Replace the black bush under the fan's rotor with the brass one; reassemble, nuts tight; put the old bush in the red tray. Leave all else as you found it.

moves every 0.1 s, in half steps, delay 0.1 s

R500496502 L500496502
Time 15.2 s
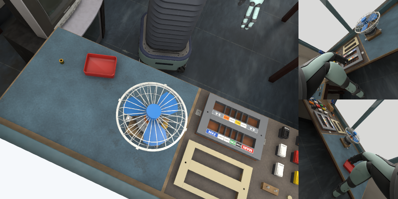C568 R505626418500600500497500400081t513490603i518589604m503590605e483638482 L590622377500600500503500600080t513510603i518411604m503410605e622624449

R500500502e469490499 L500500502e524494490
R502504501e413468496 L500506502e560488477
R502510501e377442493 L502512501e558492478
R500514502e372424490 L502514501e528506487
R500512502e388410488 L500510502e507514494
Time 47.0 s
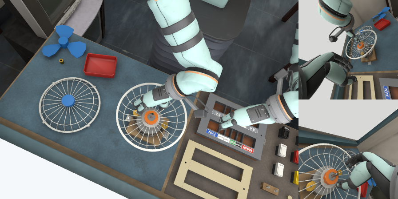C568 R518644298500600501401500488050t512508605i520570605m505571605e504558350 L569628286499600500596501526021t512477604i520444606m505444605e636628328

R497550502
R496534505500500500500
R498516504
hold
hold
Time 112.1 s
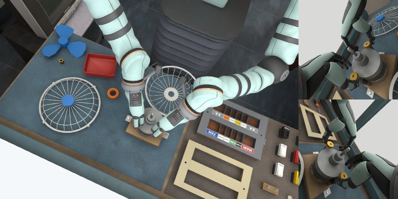C568 R508661299501600494509494401040t513513604i520566605m505565605e472563360 L528661290495600496578507562043t512490604i520435606m505435605e614634334

L470496489
L484498477t500496500
L498498470t499497500
L515496472t497498500
L531496481
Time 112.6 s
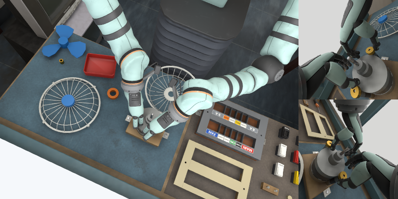C568 R507661299501600494509494401040t513513604i520566605m505565605e472563360 L522661286495600496578506562039t516486604i520435606m505435605e609631332

L535498498t496502500
L532498514t498504501
L519498528t499505501
L506498533
L497498524t502502500
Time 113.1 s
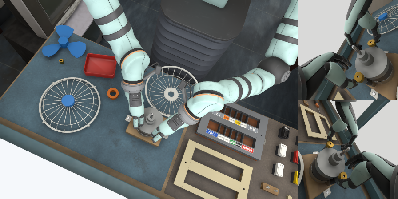C568 R508661299501600494509494401040t513513604i520566605m505565605e472563360 L529661287495600496578507562040t510487605i520435606m505435605e615633333

hold
Rt500507500 L500498503t503499500
hold
Lt502497500
hold
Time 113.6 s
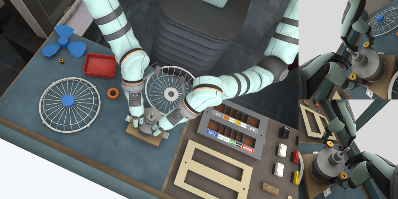C568 R508661299501600494509494401040t513513605i520566605m505565605e472563360 L528661290495600496578506562042t513490605i520435606m505435605e615635334

Lt500497499
hold
Lt500497499
hold
Lt499497500
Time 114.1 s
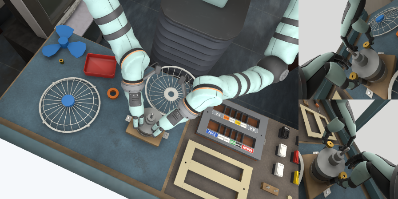C568 R508661299501600494509494401040t513513605i520566605m505565605e472563360 L528661290495600496578506562041t513488604i520435606m505435605e615635335

Rt500508499
R501498502501500502500t500504499i500497500m500497500 L501498502t499499500i500504500m500503500
R501500512507500503500t500505499i500498500m500499500 L510498508504500495500t500496500i500502500m500501500
R498500518511500502500t501509499i499496500m500497500 L516500513508500490500t500492499i500504499m500503499
R499498516t501513498i499494499m500495499 L512500511t501486498i499506499m500506499
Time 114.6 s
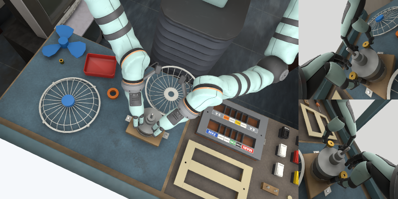C568 R508661300500600496509496401036t513515604i520564605m505564605e474561360 L529661290497600497578504562038t513487604i520437606m505436605e615635335

Rt501513498i499493499m500494499 Lt501486498i499507499m500507499
Rt499496501i501500500m500499500 L502496503t500501501i500500501m500499501
Rt499494501i501499501m500499501 Lt500500501i500501500m500501500
Ri501498501m500497501 Lt500496499i500502499m500502499
Ri500496500 Lt500489497i500507498m500507498
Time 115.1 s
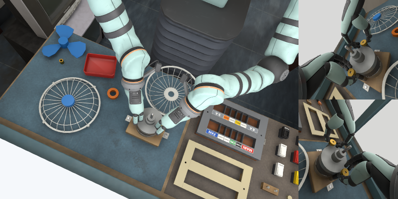C568 R507661301500600499509499400027t513521604i520560605m505560605e474560360 L531661292499600499578501562025t513478604i519441605m505440605e615635335

Ri500494500m500495500 Lt500490497i500506499
Ri500494500m500495500 Lt500491498
Ri500495500m500495500 Lt501491498i500504500m500502500
Ri500494500m500495500 Lm500502500
Ri500494500m500495500 Lt502491498i499505499m500503500
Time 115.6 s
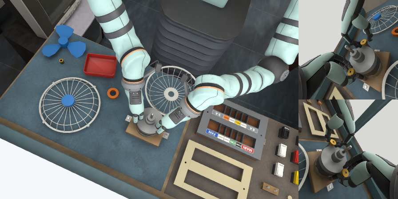C568 R507661301499600499509499400022t513518604i520552606m505553605e474560360 L531661292499600499578501562015t513474603i520445604m505446603e616635335

Rt500502500i499498499m500499499 Lt502490498i499506499
Rt500506499i499498498m500498498 Lm500503500
Rt501511498i498496498m500496498 Lt501489497
Rt501513497i499494498m500494498 Li499506498m499503499
hold
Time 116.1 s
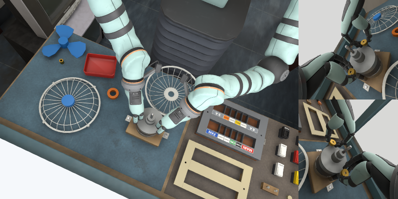C568 R507661301499600499509500400016t513522604i520550605m505551605e474560360 L531661292499600499578501562015t513474604i520446605m506447604e615635335

Rt501511497i499491497m500493497
Lt502488496
hold
Ri498493498
hold
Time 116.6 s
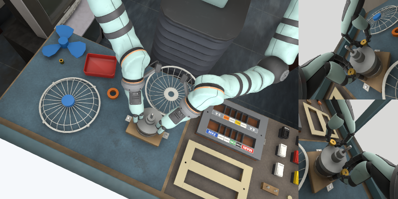C568 R507661301499600499509500400014t513523604i521549605m505550605e474560360 L531661292499600499578501562014t513474604i519446605m505448604e615635335

hold
R500488503502500499500 L498486501e500492490
R498476504 L500476500
R490472510 L507474495
R475478517 L517476486
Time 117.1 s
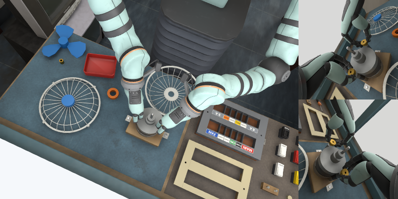C568 R507659301500600500509500400014t513523604i520550606m505550605e474558360 L531659291499600500578501562014t513474604i519446605m505448604e616634333

R447490529e462490529 L536490468
R427506539e445504541 L552508452
R430534536e445536536 L546540458e531502495
R446562531e457562525 L531570471
R474580516e479580508 L512586486t502490497i499508498
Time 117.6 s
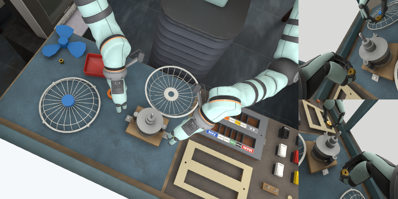C568 R493660309500600500509500400014t513523604i520549605m505550605e463558368 L540661282499600500578501562014t513473603i520446605m505448604e622632331

R498588501e498588497 L499584498
R509580499e509584491 L496574505
R510562500e511564495 L496554505
R507544503e511548495 L498536504
R504528502t500508498i499494498m500495498 L500524503t501492498i499506498
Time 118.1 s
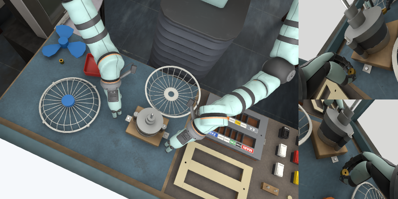C568 R490682310500600501510501400014t513523604i520549605m505550605e461579369 L541682281499600500578501562014t513473603i520446605m505448604e621636335

R501512502t500503499i500498499m500498499 L501512502t500497500i500502500m500501500
Rt500499500i500501500m500501500 Lt500501500i500499500m500499500
Rt500499500i500502500m500502500 Lt500501500i500498500m500498500
Rt500499500i500502500m500502500 Lt500501500i500498500m500497500
Rt500498500i500503500m500503500 Lt500502500i500497500m500497500
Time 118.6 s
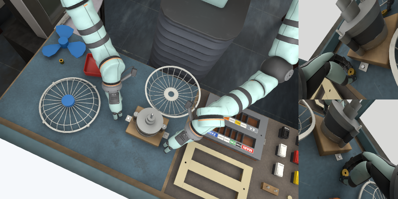C568 R491686310500600500509500400017t513521604i521550605m505551605e462583369 L541686281499600499578501562017t513475604i520445605m505447604e621636336

Rt500494500i500508500m500508500 Lt500505500i500495500m500495501
Rt500493500i499511500m500510500 Lt500506500m500495501
Rt500496501i499508500 Lt500505500m501495501
Rt500500501 Lt500504500
Ri500501500 Li500499500
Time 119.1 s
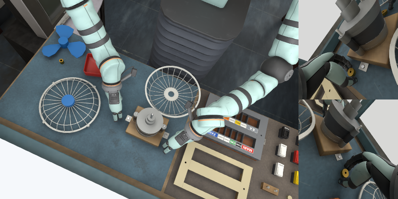C568 R491686310500600500509500400033t513515604i520561605m505561605e462583369 L541686281499600499578501562028t513481604i520439605m505440605e621636336

Rt500502500
hold
hold
R501482502 L501480502
R501466502 L504460502
R501446502 L509438499
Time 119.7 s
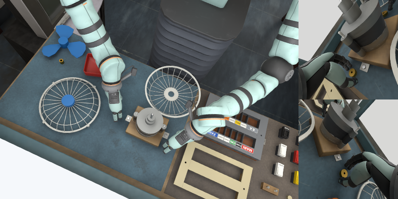C568 R491684310500600500509500400032t513517604i520562605m505562605e462582369 L541684281499600499578501562031t513483604i520438605m506439605e621636336

R503430500t500497500i500503500m500503500 L515426497t500498500i500502500m500502500
R514414495500506500500t500493500i500507500m500507500 L518426497t500496500i500505500m500504500
R523404491500514500500e525414483 L517436500503498500500m500504500
R532402487500520500500 L516452501506490508500t500496500i500505500m500504500
R537402484501522502500e534420489 L516464501510480518500m500503500
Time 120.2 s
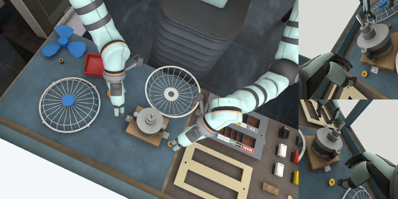C568 R494663309500600500502500400044t513511604i520568605m506568605e462564368 L544666280498600500577501563024t513480604i520443605m506442605e625634332

R541402481501524502500 L514470502510476522500t500497500
R543408482500524500500e536440492 L512472504509476520500t500496499i500503499m500502499
R554436479500526500500e545466481 L513476505509476520500t500500501i500501500m500501500
R564458473500530500500e565476467 L513472505509474520500t500496500i500502500m500502500
R568484467500532500500e580492457 L513472505510474522500t501487496i499506498m499506498
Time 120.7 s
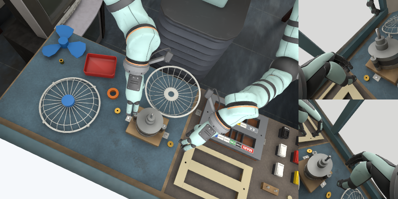C568 R507641303500600500478500402046t513510604i520568605m506569605e472546365 L547659281478597507560508579018t513476604i520446605m506445605e630636337

R566510469500532500500 L513474505510476522500t500497499i500501500m500501500
R550544480500520500500 L515474507511476519500t500503501i500498501m500498501
R526568492 L513472508511476519500
R506572498 L510472508509476520500
R500562503 L510474508509476520500
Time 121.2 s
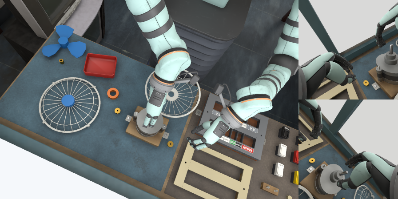C568 R519651296499600501461500408046t513510604i520568605m506569605e489553354 L551652282457590509538509592016t513475604i520446606m505446605e631640343

R498546504e506542491 L511474509510476522500
R500530503t500504500i500497500m500498500e510526493 L514474510510476522500
R501514502t500506500i500495500m500495500e505516497 L513474508509476520500
Rt500506500 L513472508509476520500
Rt500505500i500495500m500495500 L511474509509478520500
